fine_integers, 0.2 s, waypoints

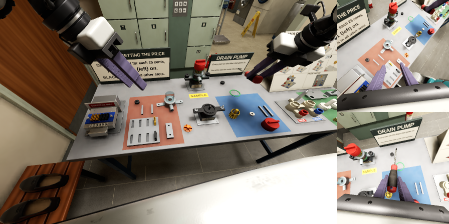R 465 -460 174, 41 1 -91, -37 -91 -17, 33. L 445 22 232, 9 -43 -90, -69 -67 25, 52. Base. Head -13 52. Camera 144 -16 450, 61 -14 -78, -22 -98 0
46481,-46011,17353,-29173,6260,-6221,3256,44543,2197,23182,25499,-10050,3459,5159,0,0,0,-2206,9003

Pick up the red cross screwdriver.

46495,-40897,19030,-28279,7952,-5235,2290,44144,190,24933,25562,-8203,4254,5159,-9,-1,0,-2215,8996
